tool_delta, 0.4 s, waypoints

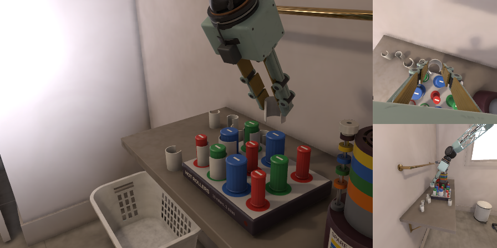R 177 272 705, 40 86 33, 65 -1 -76, 47. Camera 439, -3 41 91, 100 7 0

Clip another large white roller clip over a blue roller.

R463535480500498500491
